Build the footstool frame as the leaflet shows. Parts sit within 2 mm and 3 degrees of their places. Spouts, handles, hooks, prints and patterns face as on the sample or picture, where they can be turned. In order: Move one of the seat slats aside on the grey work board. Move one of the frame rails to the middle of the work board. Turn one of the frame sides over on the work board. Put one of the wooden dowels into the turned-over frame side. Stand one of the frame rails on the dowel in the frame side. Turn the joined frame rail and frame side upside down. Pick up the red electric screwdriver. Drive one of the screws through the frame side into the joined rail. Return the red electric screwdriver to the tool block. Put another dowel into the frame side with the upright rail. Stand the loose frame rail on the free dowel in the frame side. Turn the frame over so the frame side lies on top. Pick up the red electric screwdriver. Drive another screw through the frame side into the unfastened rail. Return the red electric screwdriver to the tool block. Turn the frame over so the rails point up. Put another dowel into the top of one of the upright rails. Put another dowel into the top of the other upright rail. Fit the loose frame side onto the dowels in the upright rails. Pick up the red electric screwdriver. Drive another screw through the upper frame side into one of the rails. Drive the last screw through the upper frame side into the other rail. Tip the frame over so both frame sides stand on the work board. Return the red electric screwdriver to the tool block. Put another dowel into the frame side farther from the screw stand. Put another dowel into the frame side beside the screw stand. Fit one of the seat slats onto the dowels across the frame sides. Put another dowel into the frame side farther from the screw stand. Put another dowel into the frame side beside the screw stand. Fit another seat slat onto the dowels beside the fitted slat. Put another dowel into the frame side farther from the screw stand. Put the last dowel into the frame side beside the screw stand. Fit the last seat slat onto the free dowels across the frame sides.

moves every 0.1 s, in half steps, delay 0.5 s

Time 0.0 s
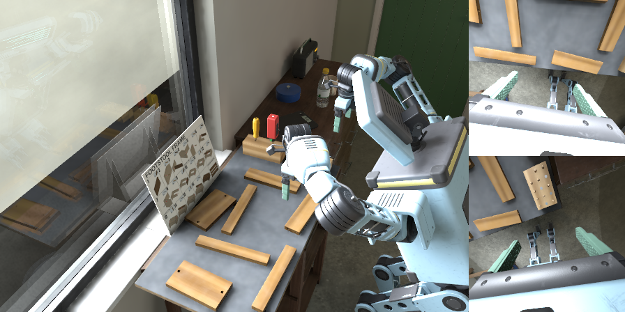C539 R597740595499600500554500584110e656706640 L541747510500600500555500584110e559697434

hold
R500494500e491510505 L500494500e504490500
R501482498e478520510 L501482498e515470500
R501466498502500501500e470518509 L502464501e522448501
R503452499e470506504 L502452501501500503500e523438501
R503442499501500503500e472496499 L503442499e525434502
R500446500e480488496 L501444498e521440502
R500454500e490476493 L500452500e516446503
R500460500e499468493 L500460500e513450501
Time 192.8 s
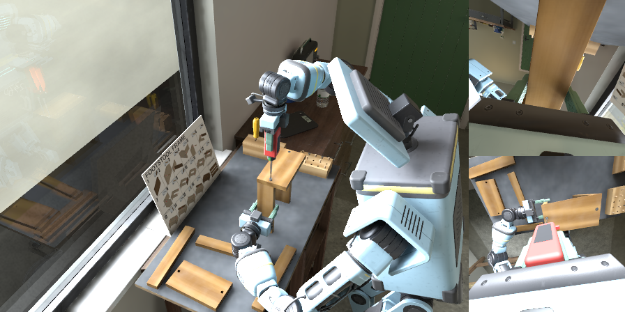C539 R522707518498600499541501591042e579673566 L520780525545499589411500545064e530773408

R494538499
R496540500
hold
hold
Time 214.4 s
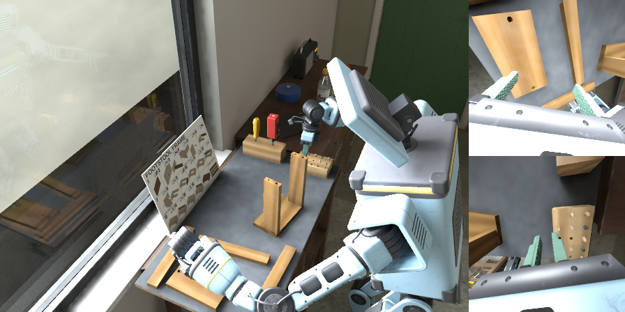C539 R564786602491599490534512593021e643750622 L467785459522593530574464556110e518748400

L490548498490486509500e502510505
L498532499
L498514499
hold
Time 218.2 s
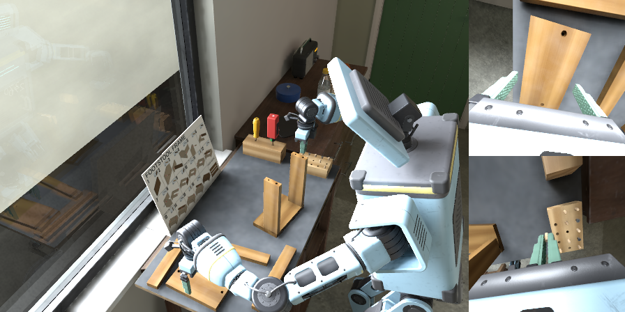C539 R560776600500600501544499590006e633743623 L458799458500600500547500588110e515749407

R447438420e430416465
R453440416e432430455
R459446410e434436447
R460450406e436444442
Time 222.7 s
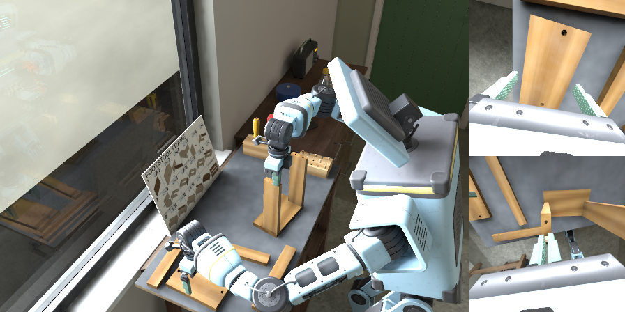C539 R526744514499600500544500590006e570702576 L458799458500600500547500588110e515749407

R501478503
R505464509 L500502500
R514458519
R531470544e527480544
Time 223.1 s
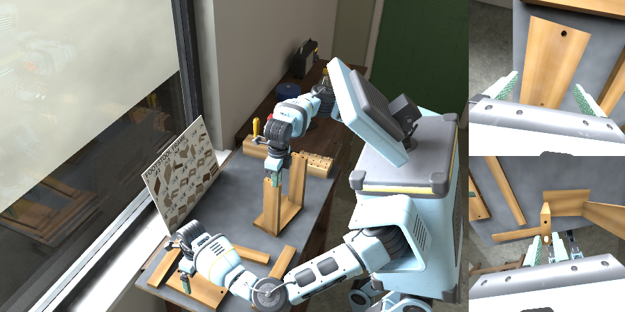C539 R526744514500600500544500590022e570702576 L458799458500600500547500588110e515749407

R547488566
R558498582
R562504588e566488588
R565510592e577486588
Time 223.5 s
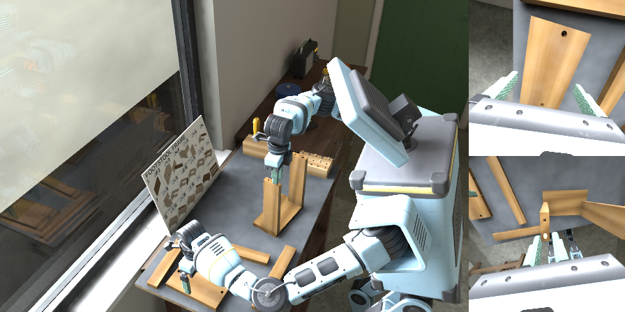C539 R526739515500600500544500590022e571700576 L458799458500600500547500588110e515749407

R567512590e579504585
R566516588e579518578
R564514589
R564518589
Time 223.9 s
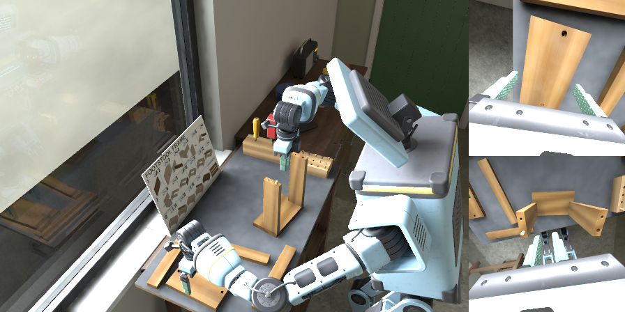C539 R535735527500600500544500590022e578698589 L458799458500600500547500588110e515749407

R565522587
R565528587
R563532586
R560542583
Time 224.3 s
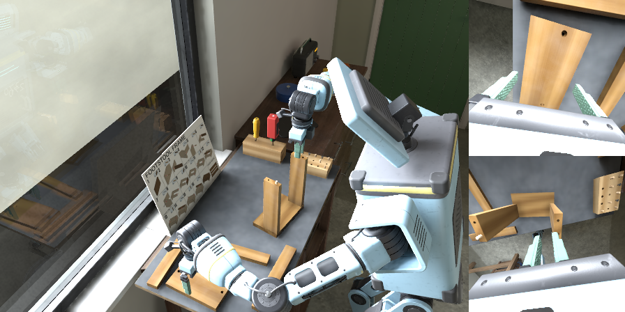C539 R549738547499600500544500590022e595698608 L458799458500600500547500588110e515749407

R556550577e604534528
R553564573e603530519
R550572565e594534510
R541582555500500500500
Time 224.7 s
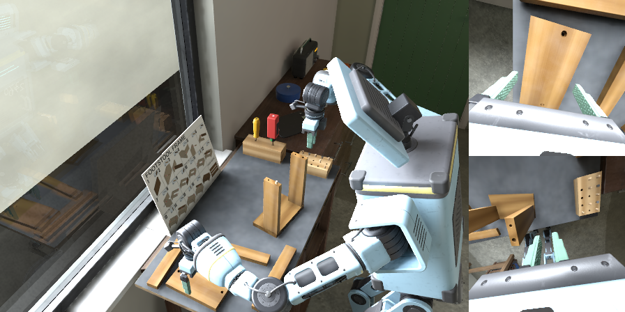C539 R563742566499600500544500590022e615704621 L458799458500600500547500588110e515749407

R534590547
R526596535
R519598526
R511588516
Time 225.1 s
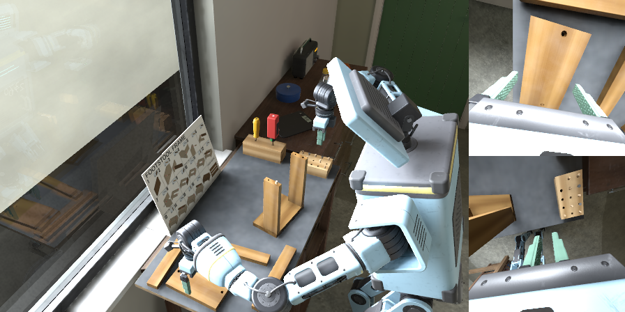C539 R576754583500600500544500590022e638712627 L458799458500600500547500588110e515749407

R507576509
R503556503
R499538502
R500518500
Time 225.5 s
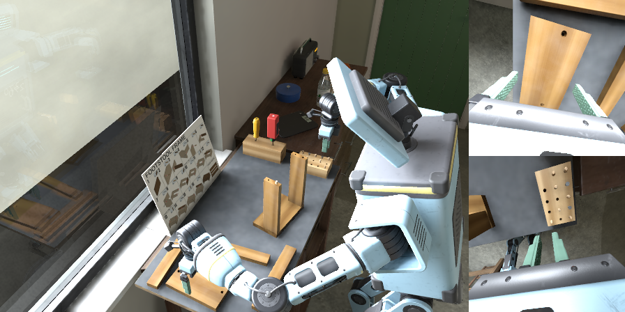C539 R583773594500600500544500590022e653719627 L458799458500600500547500588110e515749407

R500506500
hold
hold
hold
